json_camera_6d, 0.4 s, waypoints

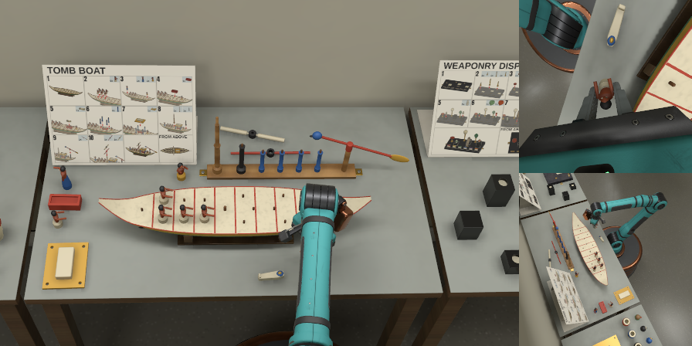R 131 200 1842, -4 59 81, -65 -63 43, 28. Camera 1696, 5 -59 -81
{"arm": {"position": [0.131, 0.200, 1.842], "rotation": [-0.757, 0.510, -0.408, -0.652, -0.625, 0.428], "gripper": 0.028}}

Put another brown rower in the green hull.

{"arm": {"position": [0.073, 0.150, 1.831], "rotation": [-0.303, 0.763, -0.571, -0.952, -0.271, 0.142], "gripper": 0.000}}
